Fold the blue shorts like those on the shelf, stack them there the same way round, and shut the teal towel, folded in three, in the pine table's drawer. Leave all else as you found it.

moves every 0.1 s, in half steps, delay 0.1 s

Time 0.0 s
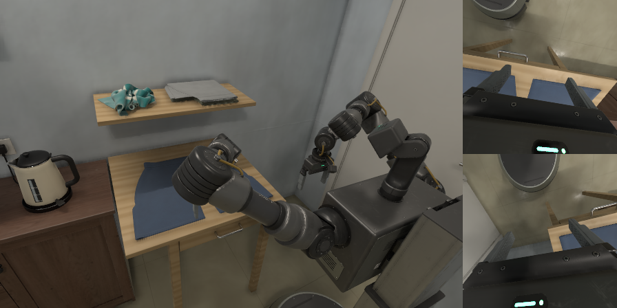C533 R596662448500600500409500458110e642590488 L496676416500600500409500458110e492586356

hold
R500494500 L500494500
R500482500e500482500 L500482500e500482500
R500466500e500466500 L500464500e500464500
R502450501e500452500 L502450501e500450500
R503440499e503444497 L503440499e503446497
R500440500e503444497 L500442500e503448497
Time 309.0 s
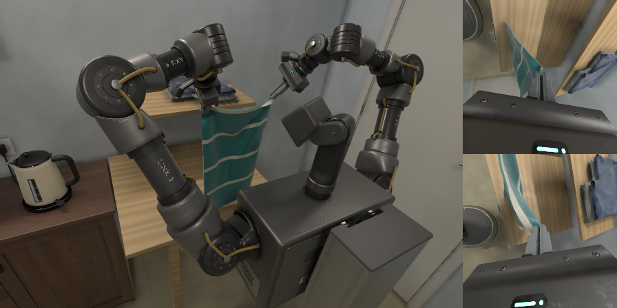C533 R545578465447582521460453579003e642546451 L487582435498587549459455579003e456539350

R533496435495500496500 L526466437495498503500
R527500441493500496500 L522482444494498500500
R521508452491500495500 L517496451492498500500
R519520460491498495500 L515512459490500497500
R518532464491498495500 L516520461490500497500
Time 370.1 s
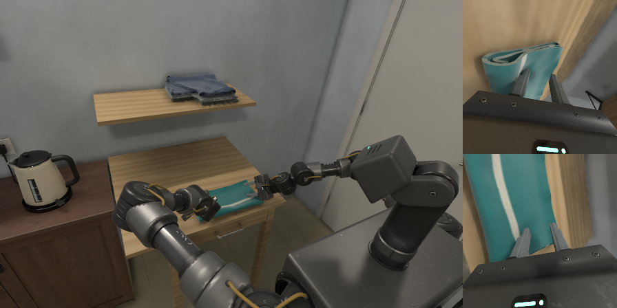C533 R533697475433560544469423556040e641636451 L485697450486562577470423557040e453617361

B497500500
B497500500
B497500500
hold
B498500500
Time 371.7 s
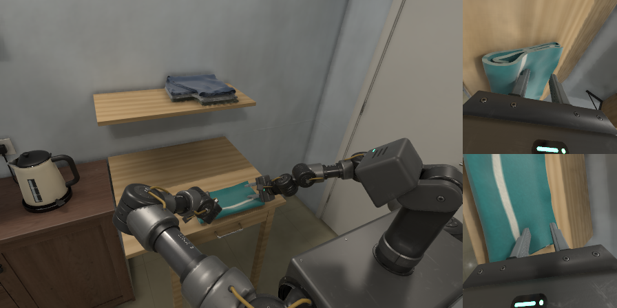C533 R534697472433560544469423556040e642636449 L486697448486562577470423557039e454617359

B496500500
B496500500
B496500500
B496500500
B496500500
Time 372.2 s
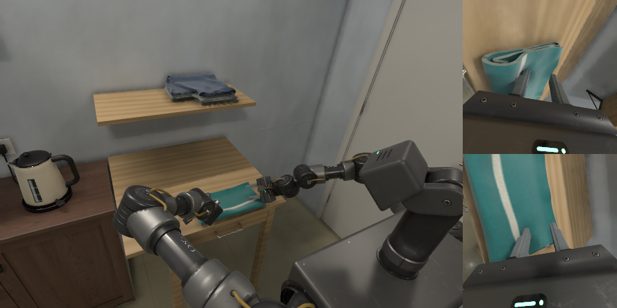C533 R535697471433560544469423556040e643636447 L487697446486562577470423557039e455617357

B495500500
B495500500
B495500500
B495500500
B494500500
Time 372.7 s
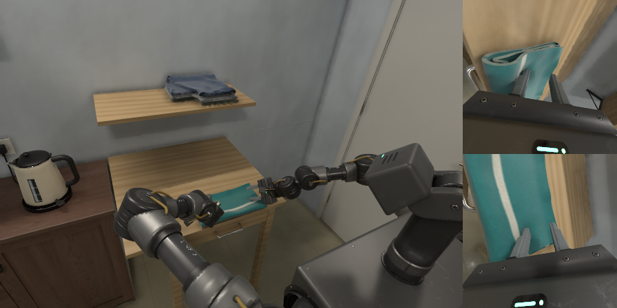C533 R536697468433560544469423556040e644636445 L488697444486562577470423557039e456617355

B494500500
B494500500
B495500500
B495500500
B494500500
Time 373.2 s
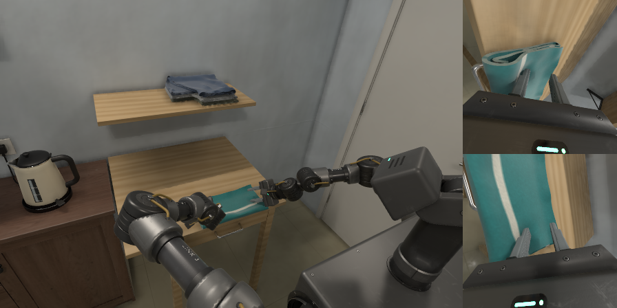C533 R537697466433560544469423556040e645636442 L490697441486562577470423557039e458617352

B494500500
B494500500
B495500500
B495500500
B495500500
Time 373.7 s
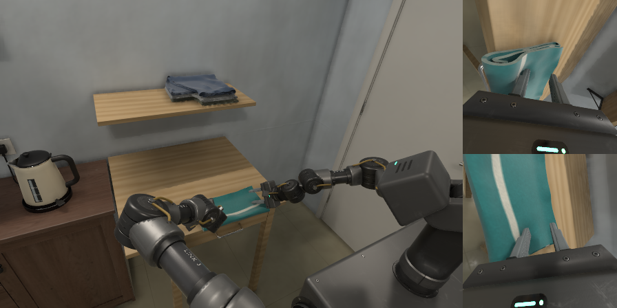C533 R539697463433560544469423556040e647636439 L491697439486562577470423557039e459617350

B495500500
B495500500
B495500500
B496500500
B496500500
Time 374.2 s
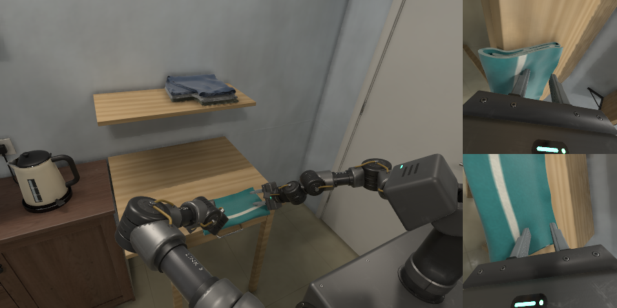C533 R540697461433560544469423556040e648636437 L492697436486562577470423557040e460617347

B496500500
B496500500
hold
B498500500
B498500500
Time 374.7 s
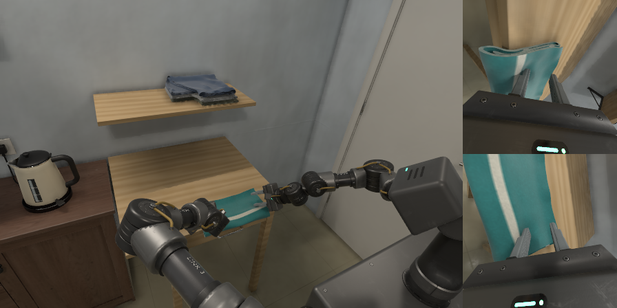C533 R541697459433560544469423556040e649636436 L493697435486562577470423557040e461617346

B498500500
B498500500
hold
hold
hold
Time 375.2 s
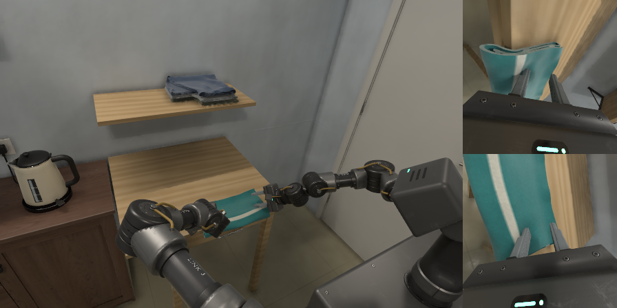C533 R541697459433560544469423556040e649636435 L493697434486562577470423557040e461617345

hold
R500500500 L500494500500500500500
L501486498
L502476494
L504472489
L507470485
L510476480502502501500
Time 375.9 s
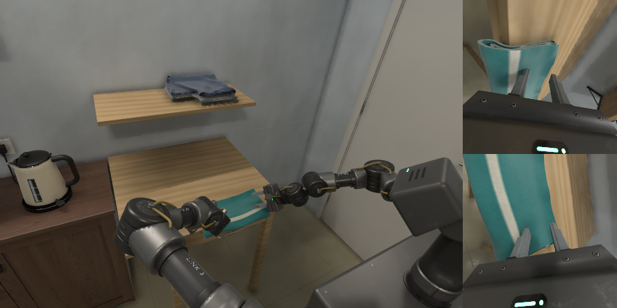C533 R541697459433560544469424556040e649636435 L494693433486562577470423557040e460614344

L512488474506504500500
L515498465512508502500e475512471
L519504453516510501500e468524467
L525506445518512502500e458550452
Re500502500 L529510440518512502500e454574440
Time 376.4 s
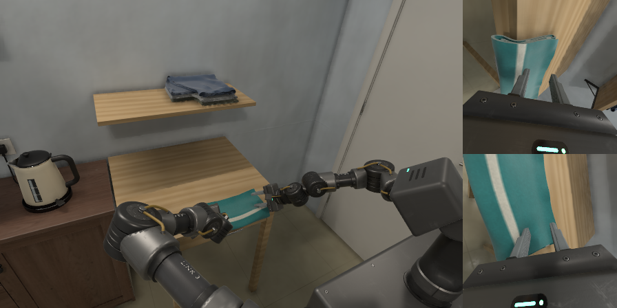C533 R541697459433560544469424556040e649636435 L498691425490556582473419552040e455617337

L530510438519514500500
L530510438519514500500e464596432
L529512442519512500500e475614432
L525512453518512502500
L519514464520512502500
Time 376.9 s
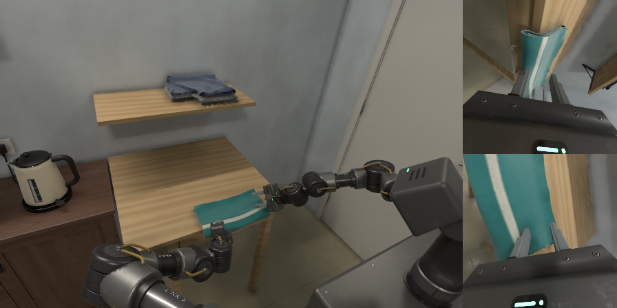C533 R541697459433560544469424556040e649636435 L505693411498544590479412542040e448640322

L518520476522510505500
L517530484523506507500
L519540491523504507500
L521548494523504507500
L525556495522504509500
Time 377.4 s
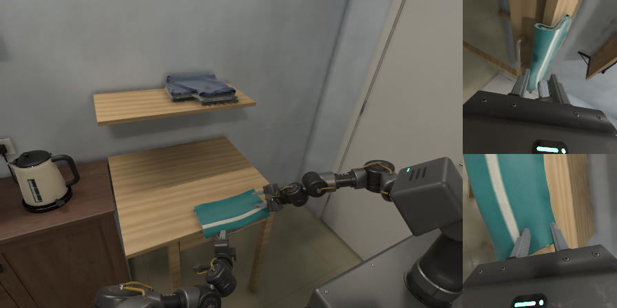C533 R541697459433560544469424556040e649636435 L510700406503529596486405529040e453662316

L526560496522504509500e545580497
L525560499522504509500e546570502
L522556503520504508500
L519548506519504508500e540558492
L514540509517502505500e536554484
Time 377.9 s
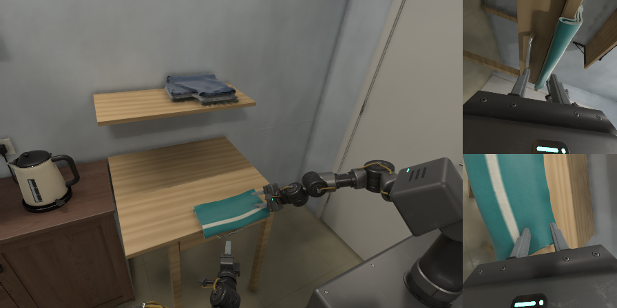C533 R541697459433560544469424556040e649636435 L515714406505512599494401513040e463678316

L508534515513502504500e534542492
L506532523511500505500
L501528530509500505500
L501524532507500504500
L498516527506500502500
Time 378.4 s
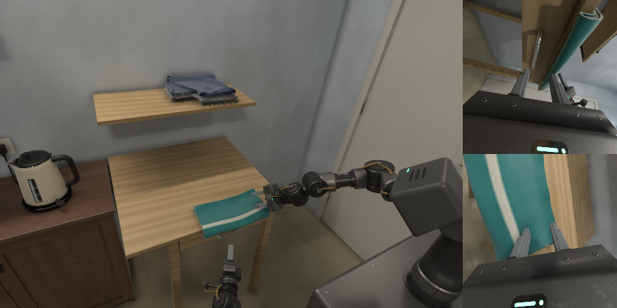C533 R541697459433560544469424556040e649636435 L517721411505502600499400502040e471686317

L498512520504500501500
hold
hold
hold
L500502508501500503496
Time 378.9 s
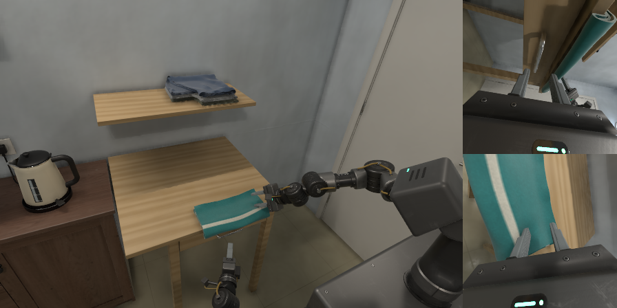C533 R541697459433560544469424556040e649636435 L516723414505500600499400500040e473687318

L500502519
L501504530503500503500
L503506537504498501500
L504508541506498502500
L505508545507500504500
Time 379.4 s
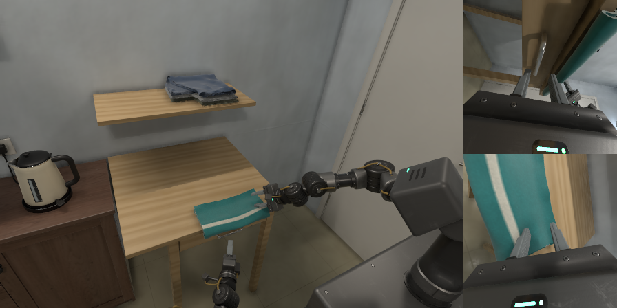C533 R541697459433560544469424556040e649636435 L516725421505497600501400497036e477688321

L504506547507500504500
L504506547505500504503
L503502545504500501500
L503502543504500501494e528500530
L503500543e528498530
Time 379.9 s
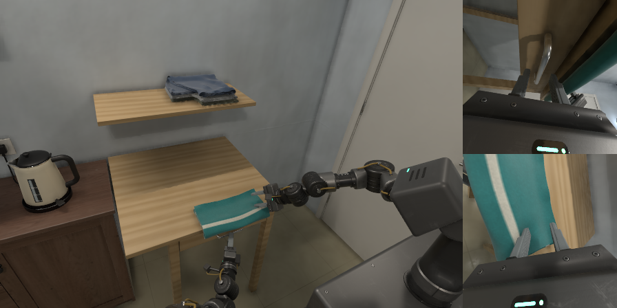C533 R541697459433560544469424556040e649636435 L517726432505493600504400492039e485690328

L503500543
L503498539
L503500532
L501498523
L501500517
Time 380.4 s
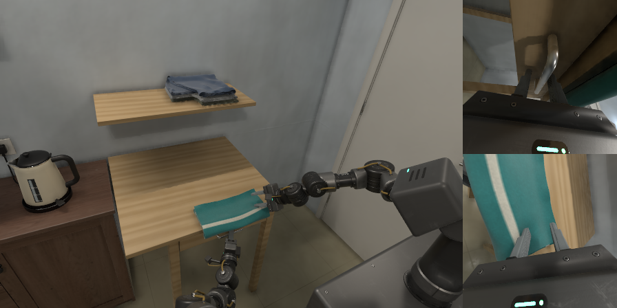C533 R541697459433560544469424556040e649636435 L517726440505492600504400492034e490690333

L501500511
hold
hold
L500500500499500502489
hold
hold
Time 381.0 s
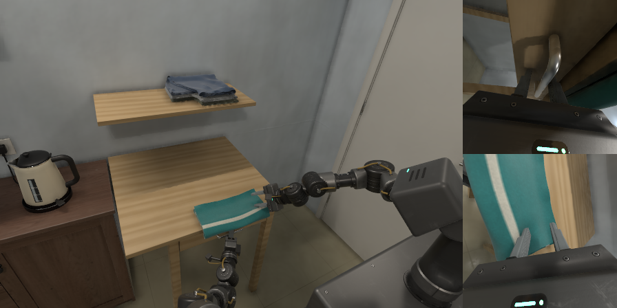C533 R541697459433560544469424556040e649636435 L518725442505492600505400492026e491690334

hold
L500500500500500500478
hold
L498508499498500499500
hold
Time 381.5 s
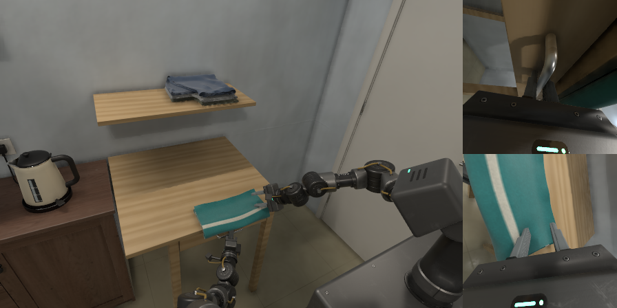C533 R541697459433560544469423556040e649636435 L518725442505492600505400492012e491689334

hold
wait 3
L501508496
L503508490
L508508481
L513508473
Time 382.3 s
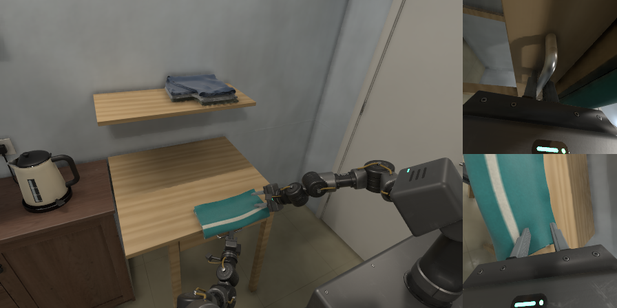C533 R541697459433560544469424556040e649636435 L518725441505492600505400492012e490690333

L515508465
L516508461
L519506458
L519506458
L519506458
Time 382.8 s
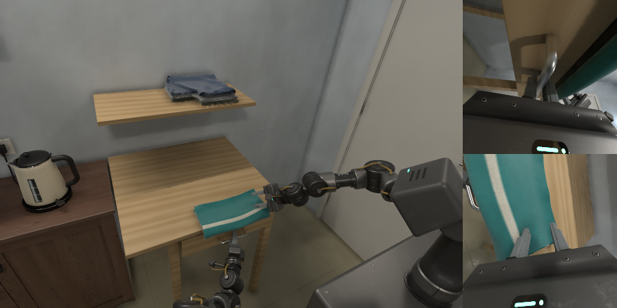C533 R541697459433560544469424556040e649636435 L522725433505492600505400492012e488691329

L517506457
L517506457
L517506457
L517506457
L517506457498500499500
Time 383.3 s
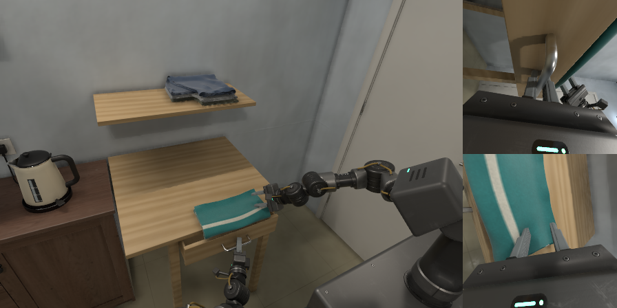C533 R541697459433560544469424556040e649636435 L527725424505492600505400492012e486693325

L517506457
L517506457
L517506457
L517506457
L517504459
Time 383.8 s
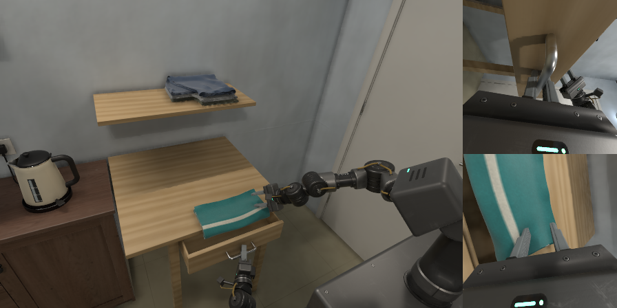C533 R541697459433560544469424556040e649636435 L532725415505493600504400493012e486696320

L517504457
L517504457
L517504457
L517504457
L517504457
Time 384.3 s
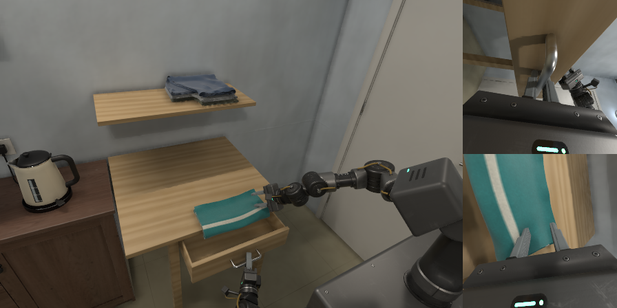C533 R541697459433560544469424556040e649636435 L536725406504493600504400493012e487698315

L517504457
L516504461
L513504466
L508504473
L505504483
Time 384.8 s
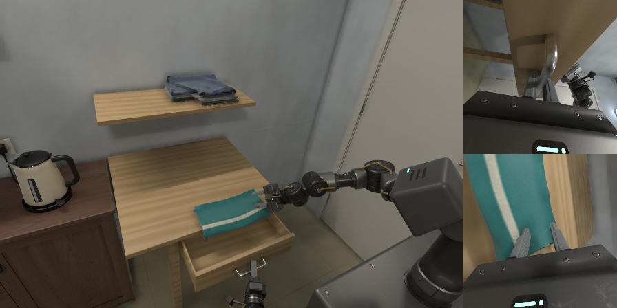C533 R541697459433560544469424556040e649636435 L540725399504493600504400493012e488701311

L501504490
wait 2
L500504494
L501504490
L502504486
L503504484
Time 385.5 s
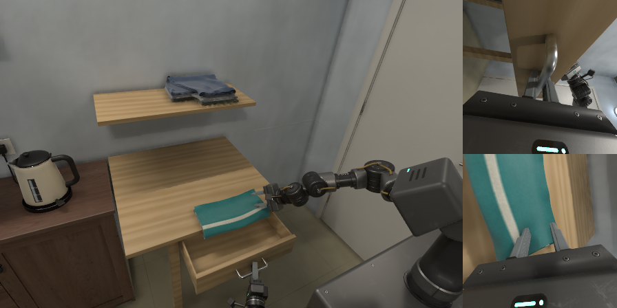C533 R541697459433560544469424556040e649636435 L541725397504493600504400493012e489702310

L505504485e500506479
L505504485e501508477
L505504483e501508477
L505504483e500506481
L503504482e500506479
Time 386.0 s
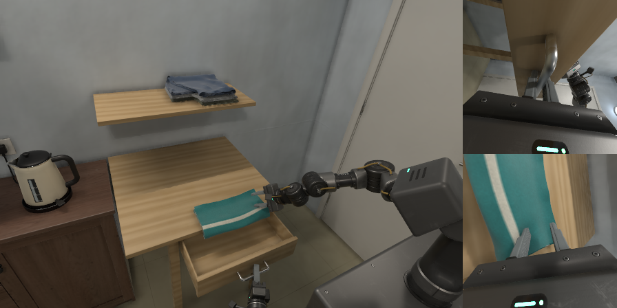C533 R541697459433560544469424556040e649636435 L542725395504493600504400493012e489703306

L503502484e500506481
L503502484e500506481
L503502484e502506482
L503502484e502504482
L503502484e501504484
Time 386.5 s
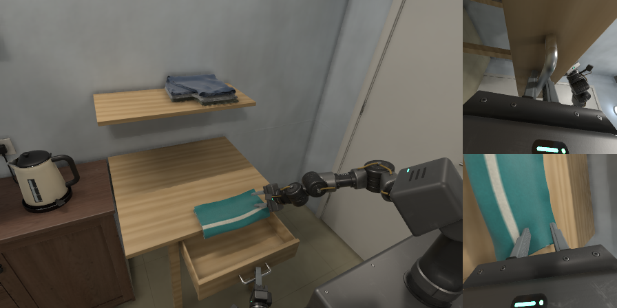C533 R541697459433560544469424556040e649636435 L544725392505493600504400493012e490705302

L503502484e501504484
L503502482e502506482
L503502482e502506482
L503502484e502504482
L503502484e501504484
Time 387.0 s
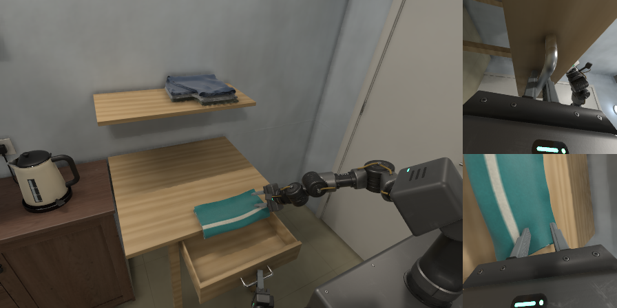C533 R541697459433560544469424556040e649636435 L545725389505493600504400493012e491706299

L503502484e502504482
L503502482e502504482
L503502484e502504482
L503502484e502504482
L503502484e501504484
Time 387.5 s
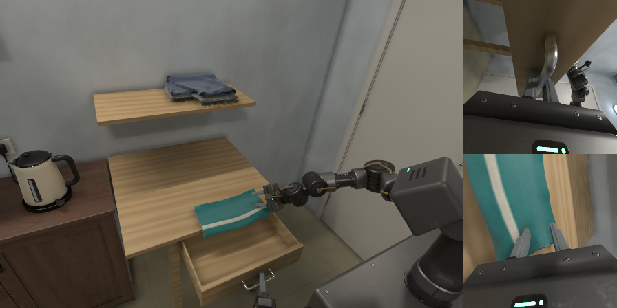C533 R541697459433560544469424556040e649636435 L547725386505493600504400493012e492707296

L503502482e502504482
L503502482e502504482
L503502484e502504482
L503502484e502502482
L503502484e502502482
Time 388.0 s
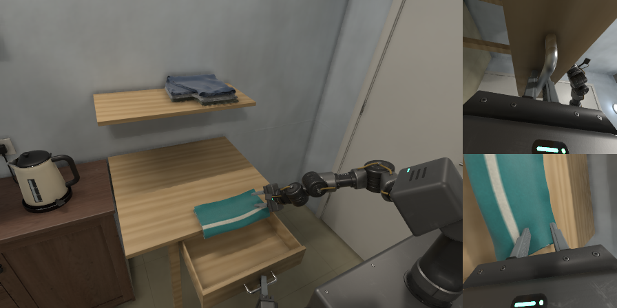C533 R541697459433560544469424556040e649636435 L548725383505493600504400493012e493708292

L503502482e502502482
L503502484e502504482
L503502484e502504482
L503502484e502502482
L503502482e502502482
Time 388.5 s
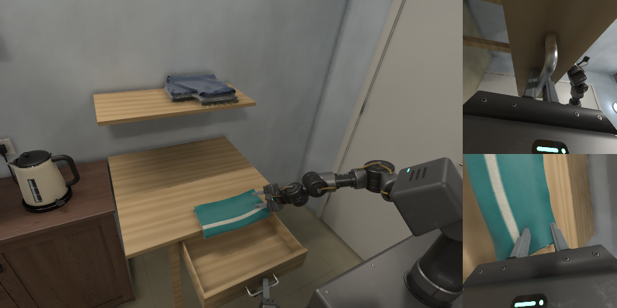C533 R541697459433560544469424556040e649636435 L549725381505493600504400493012e495709289

L503502484e502502482
L503502484e502502482
L503502484e502502482
L503502482e502502482
L501502484e502502482
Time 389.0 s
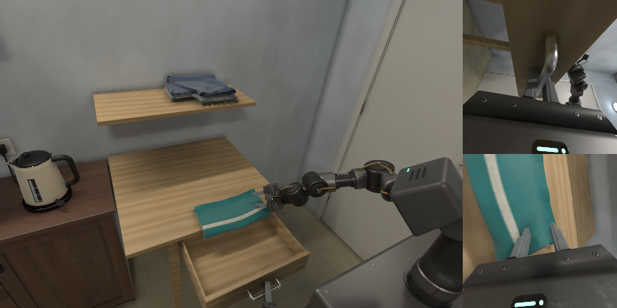C533 R541697459433560544469424556040e649636435 L551725378505493600504400493012e496710285

L501502484e502502480
L501502484e502500480
L502502482e502500482
L501502484e502500482
L501502484e502502480
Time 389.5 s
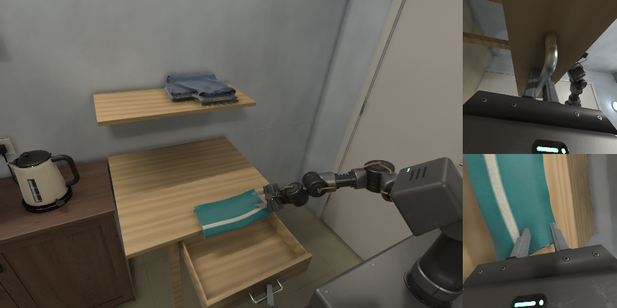C533 R541697459433560544469424556040e649636435 L552725375505493600504400493012e497710282

L501502484e503502478
L502502482e503502478
L502502482e502500482
L501502484e500500485
L501502484
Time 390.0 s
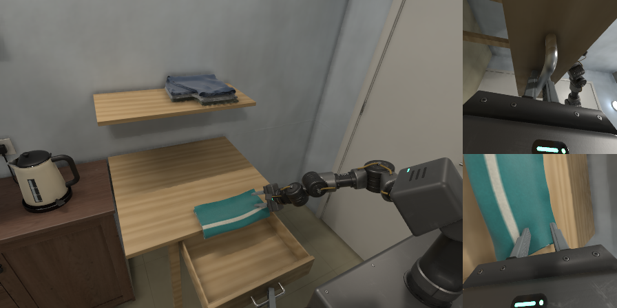C533 R541697459433560544469424556040e649636435 L554725372505493600504400493012e499711278

L501502484
L502502482
L501502484
L501502484
hold
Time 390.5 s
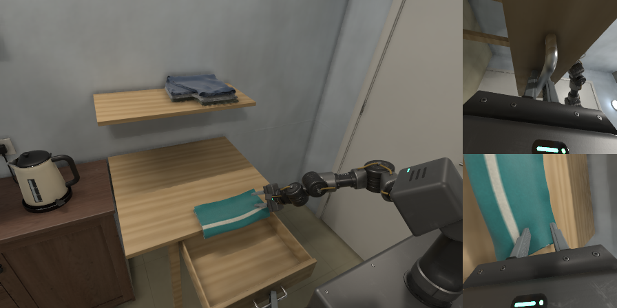C533 R541697459433560544469424556040e649636435 L555725370505493600504400493012e500711276

hold
hold
L500500500500500500500
hold
hold
hold
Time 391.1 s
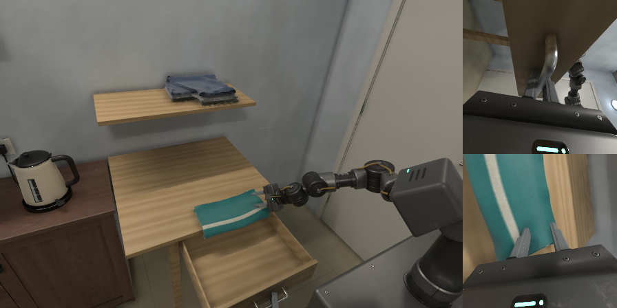C533 R541697459433560544469424556040e649636435 L556725369505493600504400493012e500711276

L498500499500500500518
hold
hold
hold
L502500501500500500510
L500502494
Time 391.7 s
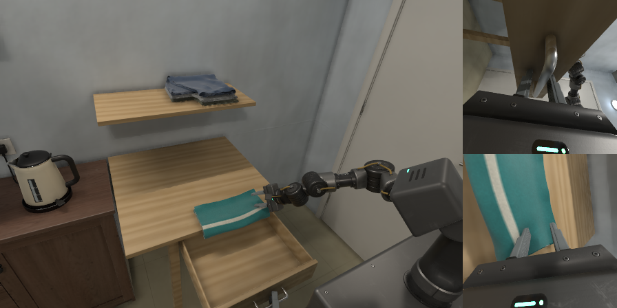C533 R541697459433560544469424556040e649636435 L555725369505493600504400493036e500711276

L501502484
L500504473
L502504467
L501504465e503496457
L497502463500500500510e500494452
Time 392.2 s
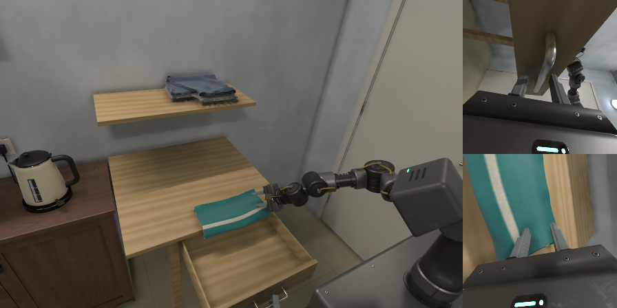C533 R541697459433560544469424556040e649636435 L556725364505493600504400493040e500711271

L490500464
L485496468502502501500
L475486473504502501500
L467472473506502502500
L457458470505502504500
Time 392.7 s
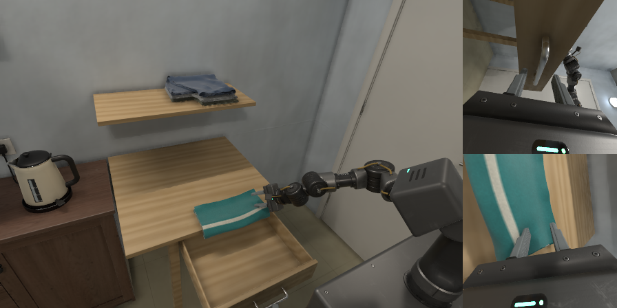C533 R541697459433560544469424556040e649636435 L552724356506492599505400491050e495707263

L453446469507504504500
L449438469
L448434473508502502510
L451436476506502502500e440458485
L456440480506502502500
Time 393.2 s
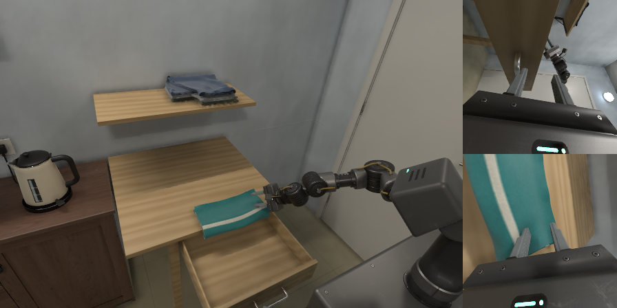C533 R541697459433560544469424556040e649636435 L541710348508488599507401487050e481698257

L457444489
L457444497501498498500
L456444505499496497500
L457446512
L461454519498498499500
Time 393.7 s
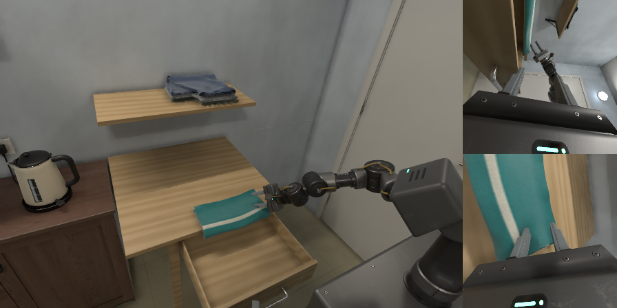C533 R541697459433560544469424556040e649636435 L531697347507487599507401487060e471689254

L465464525499496497505
L473476533495496496500
L479484542491494495500
L480490552487494494500e493506542
L477492562485494493500
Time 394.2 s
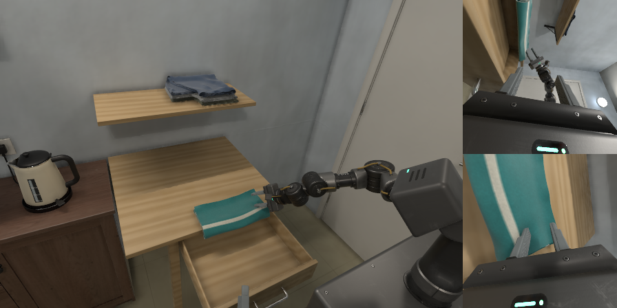C533 R541697459433560544469424556040e649636435 L524690354504491600505401491065e467688259

L476494570483494493500
L474494576483494493500
L474494576485494493500
L474496578485494493500
L475498574485494493500e492498573
